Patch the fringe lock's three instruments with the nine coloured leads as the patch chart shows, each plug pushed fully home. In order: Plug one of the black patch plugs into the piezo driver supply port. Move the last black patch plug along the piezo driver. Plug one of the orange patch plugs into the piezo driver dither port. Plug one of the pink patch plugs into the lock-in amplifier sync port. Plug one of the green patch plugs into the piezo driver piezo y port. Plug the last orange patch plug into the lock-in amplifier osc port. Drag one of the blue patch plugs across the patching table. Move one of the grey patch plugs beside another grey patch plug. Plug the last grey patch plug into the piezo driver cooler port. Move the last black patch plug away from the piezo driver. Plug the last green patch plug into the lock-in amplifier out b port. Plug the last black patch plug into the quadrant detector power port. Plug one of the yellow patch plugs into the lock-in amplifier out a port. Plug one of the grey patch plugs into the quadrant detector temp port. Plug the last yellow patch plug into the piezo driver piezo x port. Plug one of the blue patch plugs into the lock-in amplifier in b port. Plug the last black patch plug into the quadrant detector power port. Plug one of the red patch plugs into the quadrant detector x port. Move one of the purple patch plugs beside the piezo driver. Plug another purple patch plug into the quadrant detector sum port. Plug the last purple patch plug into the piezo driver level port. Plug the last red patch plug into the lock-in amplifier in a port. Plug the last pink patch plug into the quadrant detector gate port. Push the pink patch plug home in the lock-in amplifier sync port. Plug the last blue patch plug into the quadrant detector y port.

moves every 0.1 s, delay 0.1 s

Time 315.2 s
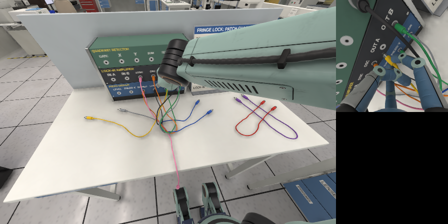C549 R498570357489564576510577436018t500529608i511500643m488501643e556507243 E491549

R501503507491504499500
R500503510490503499500
R500502509491502500500
R500501506
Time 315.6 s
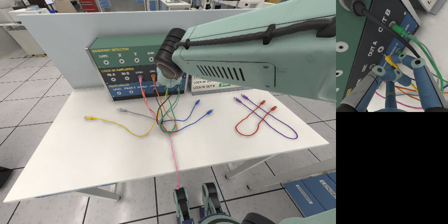C549 R498571359493573568508568427018t500529608i511500643m488501643e552508248 E491549

R500500503499500500500
R500500500
hold
hold
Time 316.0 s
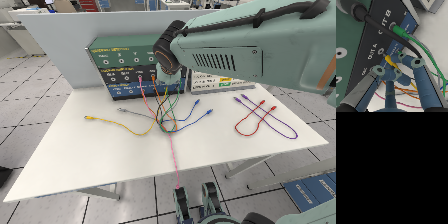C549 R498572360493575566508566425018t500529608i511500643m488501643e551508249 E491549

hold
R500500501
R499501502
R499501503
R500500504
R500499504
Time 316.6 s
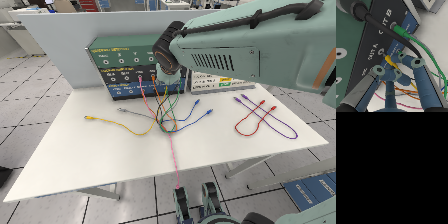C549 R498572361493575566508566425018t500529608i511500643m488501643e551509250 E491549

R499500504
R499500505
hold
hold
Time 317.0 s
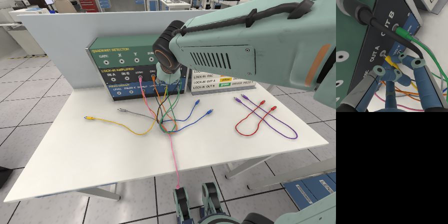C549 R498572363493575566508566425018t500529608i511501643m488502643e550509251 E491549

hold
hold
hold
hold
